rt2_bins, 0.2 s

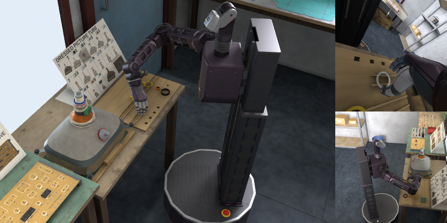R 385 -73 748, 2 4 -100, -50 87 2, 52, tips 12 6 104, 17 71 105, 4 72 105, -10 72 102, -23 73 91. Base. Camera 255 1304 2067, 0 -72 -70, -100 -3 3

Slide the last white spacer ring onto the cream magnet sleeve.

0 128 128 119 128 128 130 88 128 128 128 128 128 128 128 128 128 128 128 128 128 128 128 128 128 128
